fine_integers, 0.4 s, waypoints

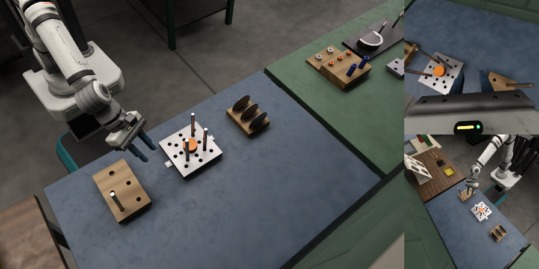R 656 23 195, 56 23 -80, 38 -92 0, 34. Base. Camera 1067 -144 960, -39 37 -84, 65 76 2
65578,2257,19503,-28082,-5532,-9431,3448,0,0,0

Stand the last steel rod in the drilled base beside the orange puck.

65690,-11308,18614,-29149,-2618,-9753,3610,-1,0,1
